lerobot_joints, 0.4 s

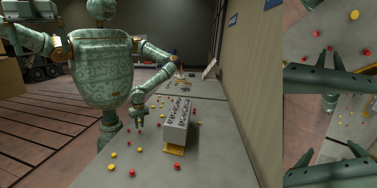R joints 142 59 -114 102 -110 131 -161, 382 -332 1383, 0 0 -100, 42 91 0, 110. L joints 74 18 -121 109 80 -75 110, 282 64 916, -1 0 -100, 24 97 0, 24. Torso joints 492. Base. Camera 901 -367 1395, -76 56 -34, 60 80 -4
{"right_j1.pos": 142.1, "right_j2.pos": 59.1, "right_j3.pos": -114.2, "right_j4.pos": 102.4, "right_j5.pos": -109.7, "right_j6.pos": 131.3, "right_j7.pos": -161.5, "right_grip.pos": 100, "left_j1.pos": 73.9, "left_j2.pos": 18.1, "left_j3.pos": -120.9, "left_j4.pos": 109.0, "left_j5.pos": 80.4, "left_j6.pos": -74.7, "left_j7.pos": 109.8, "left_grip.pos": 22, "t1.pos": 492.3, "forward.pos": 0.0, "left.pos": 0.0, "turn_left.pos": 0.0}

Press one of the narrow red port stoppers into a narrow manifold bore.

{"right_j1.pos": 142.1, "right_j2.pos": 59.1, "right_j3.pos": -114.2, "right_j4.pos": 102.4, "right_j5.pos": -109.7, "right_j6.pos": 131.3, "right_j7.pos": -161.5, "right_grip.pos": 100, "left_j1.pos": 70.3, "left_j2.pos": 17.2, "left_j3.pos": -121.4, "left_j4.pos": 104.5, "left_j5.pos": 77.3, "left_j6.pos": -72.6, "left_j7.pos": 107.7, "left_grip.pos": 22, "t1.pos": 492.3, "forward.pos": 0.0, "left.pos": 0.0, "turn_left.pos": 0.0}
